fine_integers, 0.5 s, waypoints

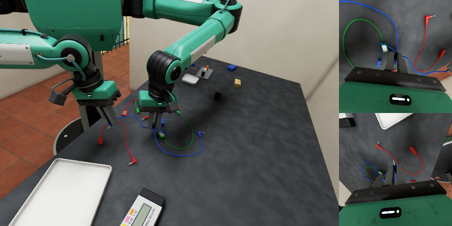R 559 20 94, 18 30 -94, -65 -68 -34, 8. L 574 149 53, -1 -7 -100, -22 -97 7, 10. Camera 972 -39 468, -67 41 -63, 43 90 13
55916,1959,9366,-25969,10152,-816,760,57415,14919,5292,30552,-3479,14,961

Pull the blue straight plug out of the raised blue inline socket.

56468,1424,9442,-26101,10481,-802,0,57489,14794,4995,31184,-3412,182,28
